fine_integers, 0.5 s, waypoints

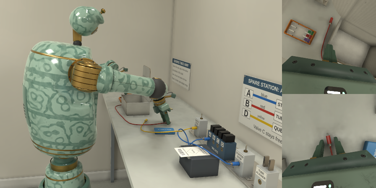R 575 57 15, 38 0 -93, 1 -100 1, 33. L 469 471 96, 50 4 -86, 6 -100 -1, 0. Base. Camera -110 -1192 506, 38 90 -23, 93 -38 3
57519,5725,1502,30782,193,6045,3254,46916,47056,9626,-30092,-940,-8099,0,0,0,0

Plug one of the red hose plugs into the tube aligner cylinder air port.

57571,5843,1550,30771,195,6046,0,46964,47101,9392,-30103,-947,-8063,0,9,2,1
